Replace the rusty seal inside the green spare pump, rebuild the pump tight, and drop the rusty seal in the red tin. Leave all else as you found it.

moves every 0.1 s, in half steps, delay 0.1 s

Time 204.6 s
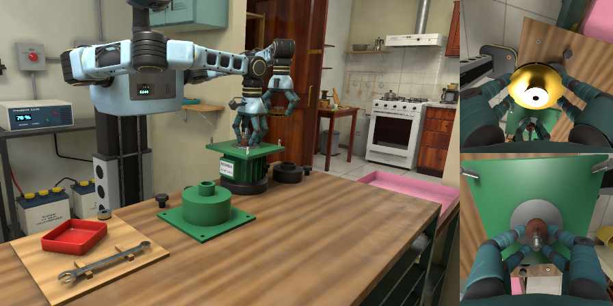C515 R517556500500600500431500572030t519477631i519523632m481516631r481484631e446494469 L545540542500600500587500450063t519539623i519459626m481460627r481538625e525495615

Rm500494500r500506500
Rm500494500r500506500
Rm500494500r500506500
Rm500495500r500506500
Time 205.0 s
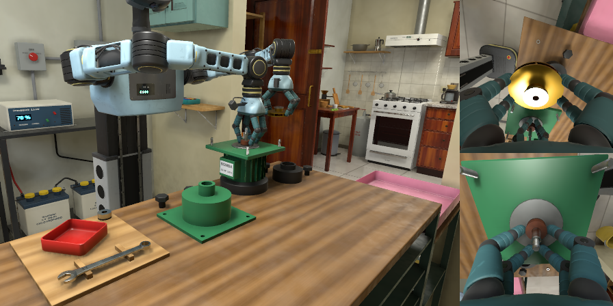C515 R517556500500600500431500572031t519477631i519523632m481509631r481490631e446494469 L545540542500600500587500450063t519539623i519459626m481460627r481538625e525495615

Rt500513496i500481494m500484492r500516492
Rt500524490i500465483m500470479r500530479
Rt500531484i500455471m500461466r500538466
R494494500
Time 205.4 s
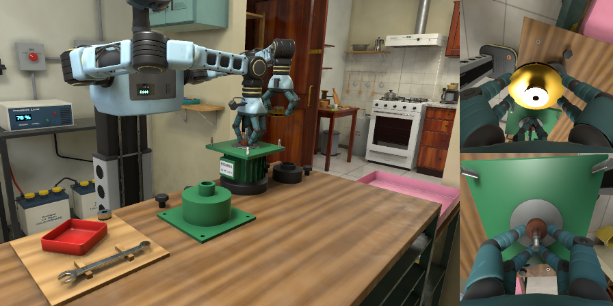C515 R517556500500600500431500572026t519479631i519521631m481505631r481495631e446494469 L545540542500600500587500450063t519539623i519459626m481460627r481538625e525495615

R496490501t500529485i500455470r500537467
R496482501
R496474501 Li501520497m501520495r500482496
R494464500
